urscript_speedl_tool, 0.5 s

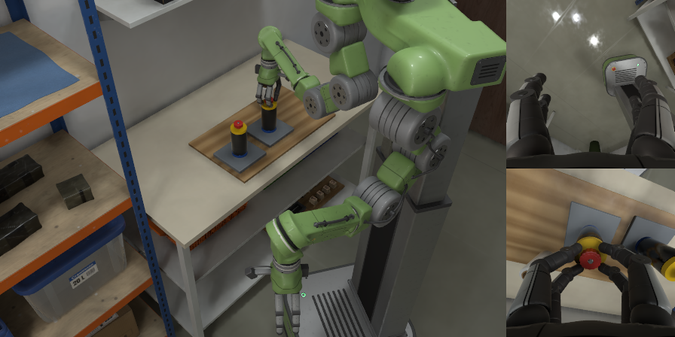R 36 1148 1550, -2 100 0, -44 -1 -90, 23, tips 18 -19 147, 18 20 146, -18 19 147, -18 -19 147. L 56 1088 675, 0 100 0, -4 0 100, 126, tips 18 74 147, 18 -74 147, -18 -74 147, -18 74 147. Base. Camera 1313, -1 69 72, 100 2 0

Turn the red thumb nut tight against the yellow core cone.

speedl(in_tool([0.000, 0.000, 0.000, 0.00, 0.00, -2.13]), a=5) # right
rq_move(207) # right
set_thumb([0.000, 0.000, 0.000]) # right
set_index([0.000, 0.000, 0.000]) # right
set_middle([0.000, 0.000, 0.000]) # right
set_ring([0.000, 0.000, 0.000]) # right
speedl(in_tool([0.000, 0.000, 0.000, 0.00, 0.00, 0.00]), a=5) # left
rq_move(0) # left
set_thumb([0.000, 0.000, 0.000]) # left
set_index([0.000, 0.000, 0.000]) # left
set_middle([0.000, 0.000, 0.000]) # left
set_ring([0.000, 0.000, 0.000]) # left
set_base([0.000, 0.000, 0.000])
